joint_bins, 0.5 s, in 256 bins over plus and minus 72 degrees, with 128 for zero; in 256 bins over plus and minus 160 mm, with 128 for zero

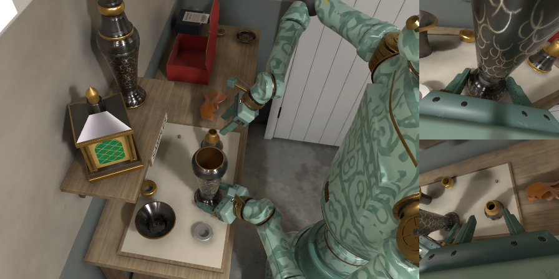R joints 98 54 -124 127 49 -65 -67, 459 -216 951, 57 10 -82, 7 -99 -7, 60. L joints 30 21 -75 93 -18 -50 -93, 472 -15 835, 80 -41 -43, -45 -89 0, 80. Torso joints 383. Base. Camera 397 535 1816, 9 -61 -78, -98 -17 2

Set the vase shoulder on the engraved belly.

126 129 128 128 125 128 119 139 128 128 128 128 128 128 128 161 128 128 128 128
